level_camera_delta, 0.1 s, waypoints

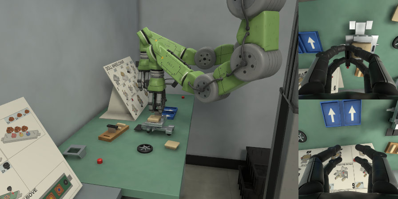R -19 301 1194, 0 100 0, -30 0 -95, 35, tips 18 -26 147, 18 25 146, -18 25 146, -18 -25 146. L 32 356 1002, 0 100 1, -32 1 -95, 7, tips 18 9 146, 18 -13 146, -18 -12 146, -18 11 145. Base. Camera 1245, 0 29 96, 100 1 0

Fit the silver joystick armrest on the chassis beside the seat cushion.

R499500500500500500501t500500500i500500500m500499500r500500500 L500508499500500500493t500465475i500548461m500548461r500455464 B500500500
